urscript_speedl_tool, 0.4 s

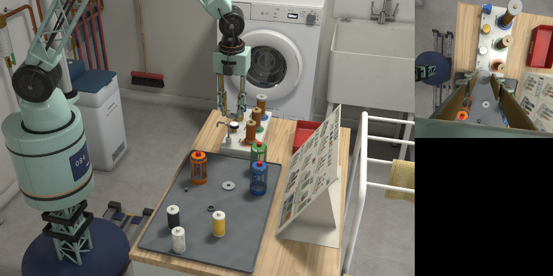R 78 841 1449, 2 100 1, 96 -1 -29, 45. Base. Camera 1035, -1 55 83, 100 2 0

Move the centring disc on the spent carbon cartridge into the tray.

speedl(in_tool([-0.159, -0.082, 0.095, 0.00, 0.00, 0.00]), a=5)
rq_move(203)
set_base([0.000, 0.000, 0.000])
